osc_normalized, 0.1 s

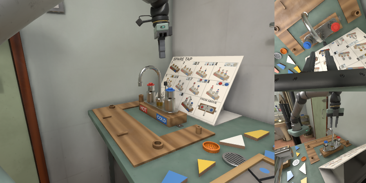R 708 -43 279, 4 -4 -100, 83 56 1, 25. Base. Camera 76 -345 285, 80 56 -23, 56 -82 -4

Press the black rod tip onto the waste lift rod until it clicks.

[-0.032, 0.002, 0.082, 0.003, 0.003, 0.000, -0.18, 0.000, 0.000, 0.000]
